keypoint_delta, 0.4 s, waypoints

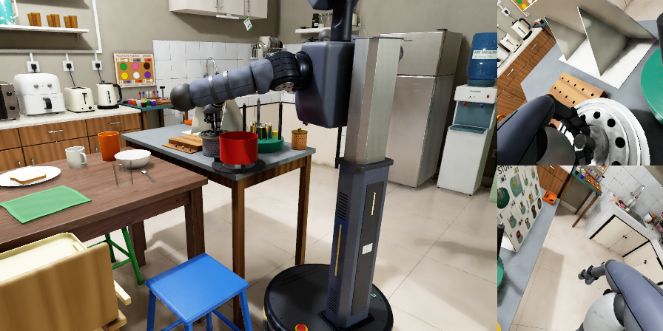R 297 115 1715, 0 100 0, -48 0 88, 95, tips 15 -8 124, 24 102 126, 7 101 125, -10 40 66, -22 39 60. L -148 327 1512, 0 100 0, 43 0 -90, 15, tips 15 -29 124, 24 -58 126, 6 -60 125, -10 -41 65, -21 -39 59. Base. Camera 1248, 0 32 95, 100 0 0

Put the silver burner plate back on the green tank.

R500500500498500504502500496t500500500i500500500m500500500r500500499l500500500 L500480500493500514506500487t501487497i499505498m500506498r500500495l501499496 B500500500
